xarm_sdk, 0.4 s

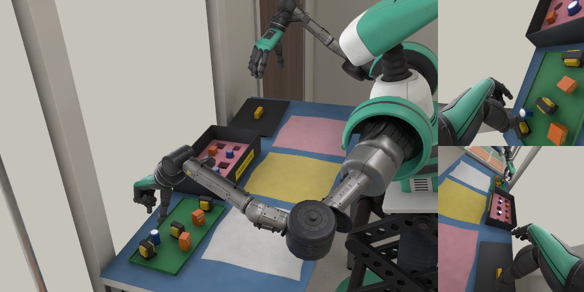R 517 -296 222, 0 0 -100, 41 91 0, 96, tips 15 -12 123, 21 106 124, 4 106 125, -13 107 122, -28 104 102. L 602 404 93, 13 22 -97, -86 51 0, 24, tips 15 -19 124, 16 -74 126, 6 -43 74, -10 -40 66, -21 -39 60. Base. Camera -8 1250 849, 38 -78 -49, -92 -39 -8
right.set_servo_cartesian([517.5, -296.2, 222.0, 179.9, 0.1, 155.8])
right.set_gripper_position(850)
right.move_thumb(14.9, -12.0, 123.1)
right.move_index(21.1, 105.6, 124.2)
right.move_middle(4.0, 106.3, 125.3)
right.move_ring(-12.5, 106.7, 121.6)
right.move_little(-28.1, 104.4, 102.2)
left.set_servo_cartesian([601.9, 404.2, 92.9, -179.8, 14.9, -120.9])
left.set_gripper_position(215)
left.move_thumb(15.2, -19.4, 124.2)
left.move_index(15.5, -74.0, 125.5)
left.move_middle(6.3, -43.5, 74.3)
left.move_ring(-9.7, -40.0, 66.0)
left.move_little(-21.4, -38.8, 59.6)
base.move(0.0, 0.0, 0.0)

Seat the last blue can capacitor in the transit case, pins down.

right.set_servo_cartesian([517.4, -296.3, 222.1, 179.9, 0.1, 155.8])
left.set_servo_cartesian([602.1, 420.9, 82.7, -179.8, 15.0, -120.1])
left.move_thumb(15.3, -19.5, 124.2)
left.move_index(15.5, -73.8, 125.5)
left.move_middle(6.3, -43.5, 74.4)
left.move_ring(-9.7, -39.9, 65.9)
left.move_little(-21.3, -38.6, 59.4)
base.move(0.2, 0.2, 0.0)
